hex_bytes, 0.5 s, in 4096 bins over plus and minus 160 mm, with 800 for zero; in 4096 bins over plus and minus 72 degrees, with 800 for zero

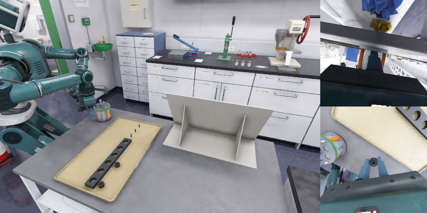R -344 468 748, 0 100 -1, 42 0 -91, 22. L -403 567 946, 76 42 -49, 54 0 84, 0. Base. Camera 592, -1 49 87, 100 2 0

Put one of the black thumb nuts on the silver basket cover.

B2436177480B805560D88800800800800800800FEE800800800
